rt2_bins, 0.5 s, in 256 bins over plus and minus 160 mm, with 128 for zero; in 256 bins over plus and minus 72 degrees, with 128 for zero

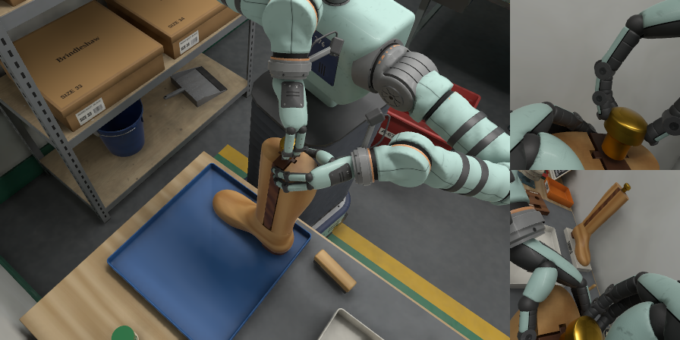R 406 228 401, -1 0 -100, 65 76 -1, 25, tips 13 23 104, 19 60 105, 3 60 105. L 407 235 349, 16 -90 -40, -98 -17 0, 50, tips 13 -9 105, 18 -71 105, 3 -71 106. Camera 739 477 934, -39 -38 -84, -75 65 6

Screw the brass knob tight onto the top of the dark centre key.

0 128 128 128 128 127 139 163 126 108 135 129 143 132 128 137 130 128 128 128 128 128 128 144 128 128 128 128 128 128 129 128 128
